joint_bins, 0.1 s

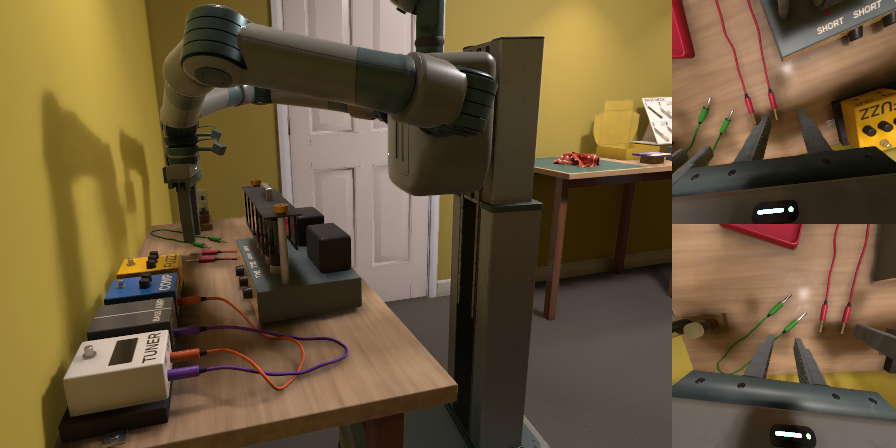R joints 100 33 -106 94 98 -79 63, 647 -178 101, 0 0 -100, 6 100 0, 38. L joints 105 10 -115 89 106 -68 69, 618 -7 82, 0 0 -100, 5 100 0, 50. Torso joints 649. Base. Camera 414 1065 377, -12 -96 -26, -99 13 -3

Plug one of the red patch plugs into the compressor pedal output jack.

128 129 128 129 128 128 126 75 128 127 128 129 128 129 132 99 128 128 128 128
